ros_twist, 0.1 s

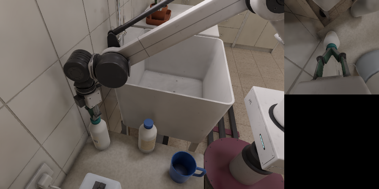R 814 190 208, 0 0 -100, -90 43 0, 0. Camera 538 528 735, 17 -69 -70, -97 -26 3

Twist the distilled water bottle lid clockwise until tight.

twist: {linear: {x: -0.005, y: 0.001, z: 0.071}, angular: {x: 0.00, y: 0.00, z: 0.00}}
gripper: {position: 0.000}
